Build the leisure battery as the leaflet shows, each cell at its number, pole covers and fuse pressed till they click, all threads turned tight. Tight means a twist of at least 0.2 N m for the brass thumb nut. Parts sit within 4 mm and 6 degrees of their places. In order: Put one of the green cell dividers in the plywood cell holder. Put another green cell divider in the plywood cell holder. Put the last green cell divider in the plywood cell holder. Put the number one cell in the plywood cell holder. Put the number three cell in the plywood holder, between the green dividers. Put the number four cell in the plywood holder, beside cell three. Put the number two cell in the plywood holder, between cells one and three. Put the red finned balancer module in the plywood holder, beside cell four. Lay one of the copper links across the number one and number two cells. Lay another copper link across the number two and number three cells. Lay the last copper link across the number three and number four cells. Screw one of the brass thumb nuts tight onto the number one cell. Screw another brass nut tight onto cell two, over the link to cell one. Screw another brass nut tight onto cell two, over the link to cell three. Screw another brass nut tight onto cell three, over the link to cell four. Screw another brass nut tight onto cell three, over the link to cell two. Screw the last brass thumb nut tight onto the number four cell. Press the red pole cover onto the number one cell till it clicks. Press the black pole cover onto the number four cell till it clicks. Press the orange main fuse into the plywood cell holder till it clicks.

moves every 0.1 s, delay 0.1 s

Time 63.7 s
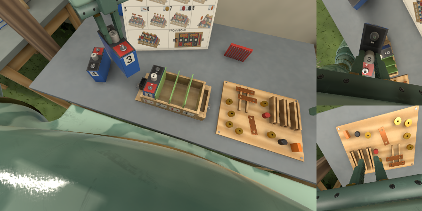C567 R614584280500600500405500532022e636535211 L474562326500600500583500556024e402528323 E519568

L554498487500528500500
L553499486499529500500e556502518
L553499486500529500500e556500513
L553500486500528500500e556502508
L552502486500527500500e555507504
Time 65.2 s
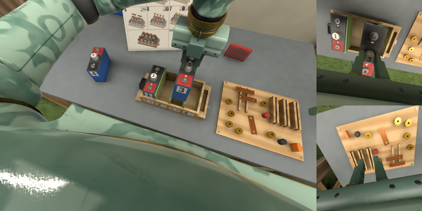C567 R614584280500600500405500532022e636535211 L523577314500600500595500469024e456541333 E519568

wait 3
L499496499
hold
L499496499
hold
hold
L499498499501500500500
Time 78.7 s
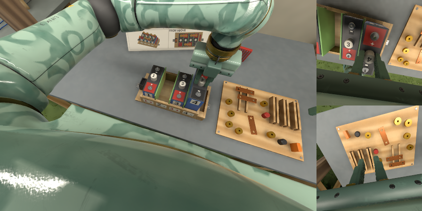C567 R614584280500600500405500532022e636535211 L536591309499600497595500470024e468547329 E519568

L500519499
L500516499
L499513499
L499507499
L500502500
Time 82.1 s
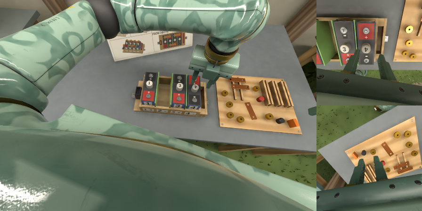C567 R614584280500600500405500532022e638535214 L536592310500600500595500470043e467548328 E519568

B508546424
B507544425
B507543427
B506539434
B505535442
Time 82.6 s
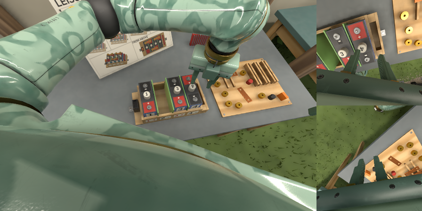C567 R614584280500600500405500532022e638535214 L536592310500600500595500470043e467548328 E519568

B504529451
B503523462
B502516474
B501508486
hold
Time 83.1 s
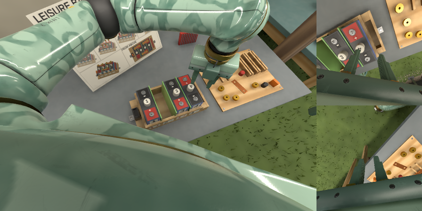C567 R614584280500600500405500532022e636535212 L536592310500600500595499470043e468548329 E519568

hold
hold
hold
L498499500
L494494502500498500500
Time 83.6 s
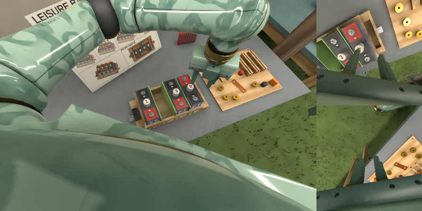C567 R614584280500600500405500532022e636535211 L536592310500600500595500470043e468548329 E519568

L486487504500495500500
L474476508500491500500
L465468511500487500500
L459463513500485500500
L456462514500484501500
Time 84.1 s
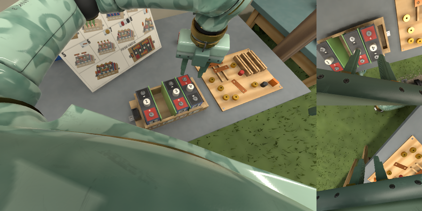C567 R614584280500600500405500532022e636535211 L524581314501600500599499485043e458539333 E519568

L451467516499482501500e449471502
L448473517499481501500e446477497
L445477518500480501500e444479492
L444479518500480501500e441481487
L444481518499479501500e442487483
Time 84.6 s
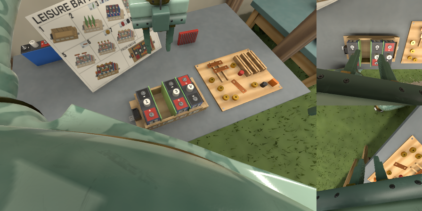C567 R614585280500600500405500532022e636535211 L498565323501600500598499519043e430524333 E519568

L445481518499479501500
L444481518500479501500
L444481518500480501500
L444482518500480501500
L444482519500479501500
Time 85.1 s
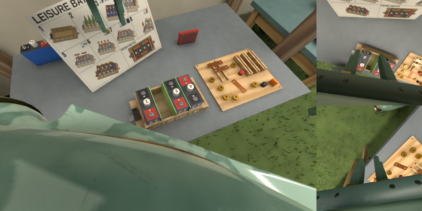C567 R614584280500600500405500532022e636535211 L468555332501600500585499553043e402519321 E519568

L443483519500479501500
L443483519500479501500
L442484519500479501500e474499471
L442485519500479501503e478494471
L442487519500479501500e482493473
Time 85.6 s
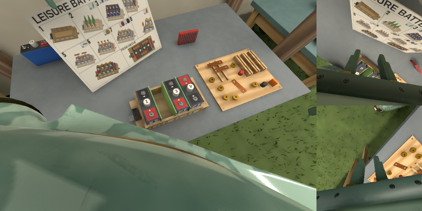C567 R614584280500600500405500532022e636535211 L438547342501600500558500581044e384518305 E519568

L442490519500478501500e486494477
L441493519500478501500e489501483
L440496519500478501500e492504488
L441503520500478501500
L442508520501479501500
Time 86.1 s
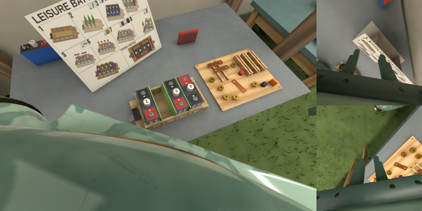C567 R614584280500600500405500532022e636535211 L408543352501600500523500597046e377517295 E519568

L444516519500479501500
L447525517500480501500
L453535515500483501500
L459543513501486501500
L464549512501487501500
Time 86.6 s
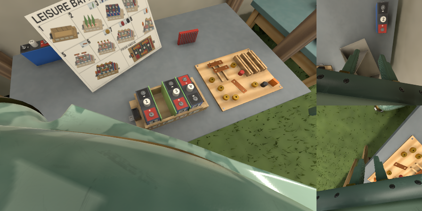C567 R614584280500600500405500532022e636535211 L381556361502600499488501599046e375523293 E519568

L467551511500488501500
L468551510500488501500
L470550510501489501500
L474546508501491501500
L479540507501493501500
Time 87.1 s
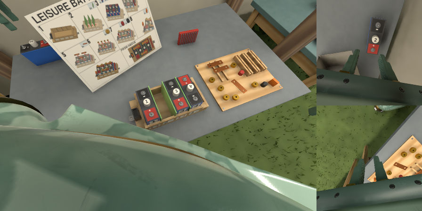C567 R614584280500600500405500532022e636535211 L365582367501600499467501594046e375528295 E519568

L487529504501496501500
L494518501
L498508500
hold
hold
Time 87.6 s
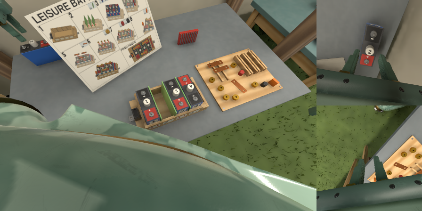C567 R614584280500600500405500532022e636535211 L360594368500600500462500593046e377529298 E519568

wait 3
L501500500
hold
L501499500
hold
hold
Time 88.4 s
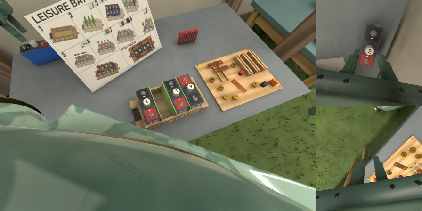C567 R614584280500600500405500532022e636535211 L360593368500600500463500593046e377529298 E519568

L500504501
L501509501
L501514501
L501519501500499500500
L500519501
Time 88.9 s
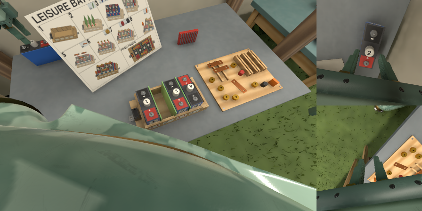C567 R614584280500600500405500532022e636535211 L361598369500600500462500593046e378530299 E519568

L500516500
L500511500
L500506499
L500502499
hold
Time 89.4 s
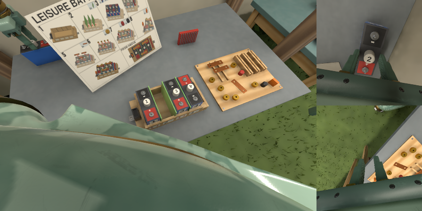C567 R614584280500600500405500532022e636535211 L361605369500600500462500592046e379532301 E519568

L500499500500500500460
L500499500500500500460
L500499500500500500475
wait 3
L500494500
L500488498
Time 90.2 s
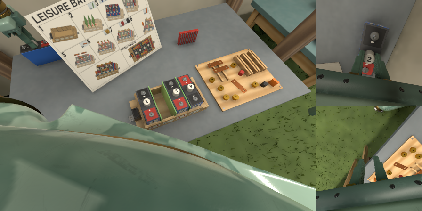C567 R614584280500600500405500532022e636535211 L361605369500600500462500592024e379532301 E519568

L502478490500501500500
L504472478500502500500
L507471463501503500500
L509479452501503500500
L512484448501503500500e481520446
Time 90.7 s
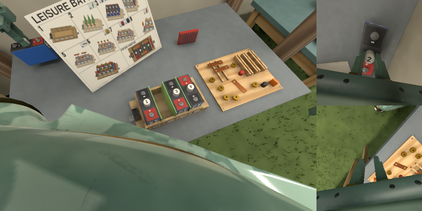C567 R614584280500600500405500532022e636535211 L362596360500600499464501593024e372533289 E519568

L515485448500503499500e487516448
L520482451
L524480452
L528479455
L531478457501500500500
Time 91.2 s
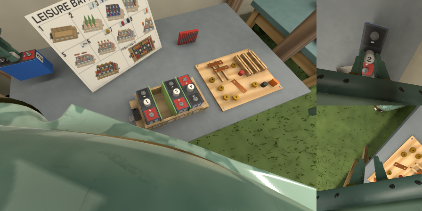C567 R614584280500600500405500532022e636535211 L371589334500600499467501594024e366541262 E519568

L533478460e500499468
L536478462500499500500
L541479468500498500500
L546480475500497500500e499486492
L551483488500496499500e498487513
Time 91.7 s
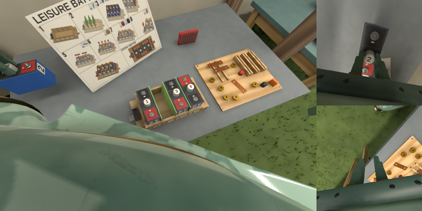C567 R614584280500600500405500532022e636535211 L390579313499600500465500594024e366538247 E519568

L553487500500496499500
L554490510500496499500
L554492516500495500500
L553493518500494500500
L553493518500493499500
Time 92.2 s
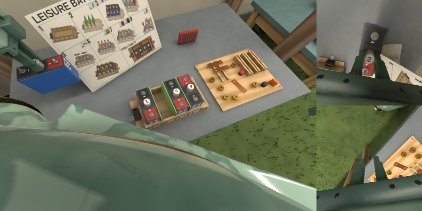C567 R614584280500600500405500532022e636535211 L417573314499600500457500590024e366530265 E519568

L554493517500491499500
L554493516500489499500
L555493516500488499500e535500563
L554493514500486499500
L554493510500485500500
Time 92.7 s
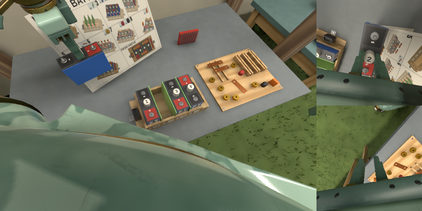C567 R614584280500600500405500532022e636535211 L445572324500600500442500581024e378531300 E519568

L554493505500486500500
L553493499500487500500
L551493492500487499500
L548494484500488499500
L546494479500490500500
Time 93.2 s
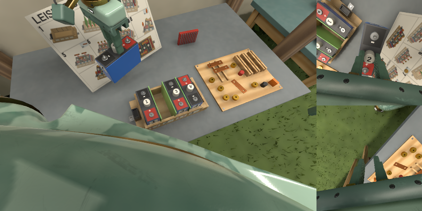C567 R614584280500600500405500532022e636535211 L472570326500600500423500564024e401528322 E519568

L544494475500491500500
L543493474500492500500
L540494475500493500500e547488512
L538494476500493500500e545490509
L529495482500494499500e533493505
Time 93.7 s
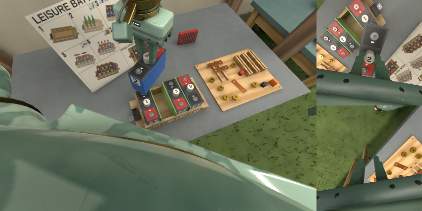C567 R614584280500600500405500532022e636535211 L495569314499600500413500550024e426521332 E519568

L518495488500496499500e522492501
L508496493e510494500
Le503497500
hold
hold
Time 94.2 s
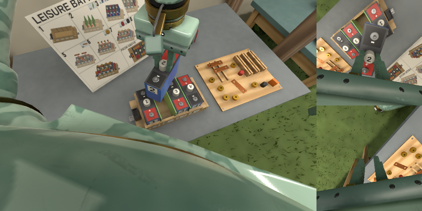C567 R614584280500600500405500532022e636535211 L504569309500600500410500544024e436518333 E519568

hold
L500496499 B501497505
B501491515
B502485527
B504479538
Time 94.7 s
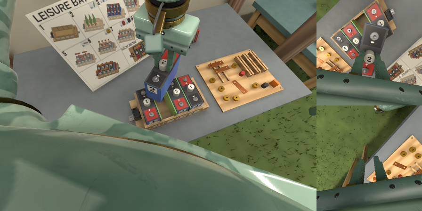C567 R614584280500600500405500532022e636535211 L504568309500600500410500544024e437518333 E519568

B505474547
B506469556
B507465564
B508461570
B509459574
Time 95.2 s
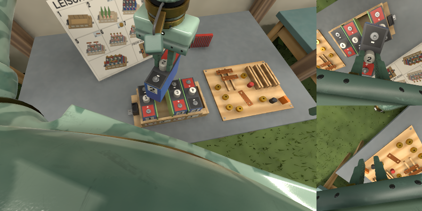C567 R614584280500600500405500532022e636535211 L504568309500600500410500544024e437518333 E519568

B509457579
B509456580
B510456580
B510457578
B509459574
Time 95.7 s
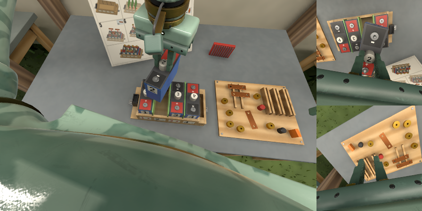C567 R614584280500600500405500532022e636535211 L504568309500600500410500544024e436518333 E519568

B508461570
B507465564
B506469557
B505474548
B504479537
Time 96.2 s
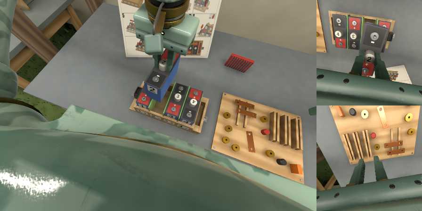C567 R613584280500600500405500532022e635535211 L504568309500600500410500544024e436518333 E519568

B503484527
B501491516
hold
hold
hold
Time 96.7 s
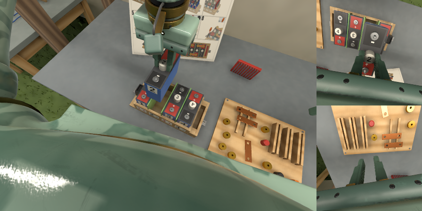C567 R613584280500600500405500532022e635535211 L504568309500600500410500544024e436518333 E519568

hold
hold
hold
hold
L501499496
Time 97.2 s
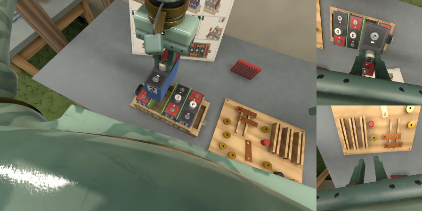C567 R614584280500600500405500532022e636535211 L504568309500600500410500544024e436518333 E519568

L502503493
L502509492
L501512495
L500510497499501501500
L499504499
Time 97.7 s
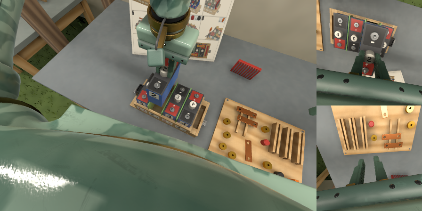C567 R614584280500600500405500532022e636535211 L505573306500600500410500544024e438521334 E519568

L500500499500500500500
hold
hold
hold
L500499500
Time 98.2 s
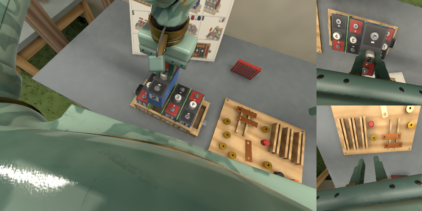C567 R614584280500600500405500532022e636535211 L505575306500600499411500545024e439523334 E519568

L500502500
L500505500
L500507500499499500500
L500507499
L500505499
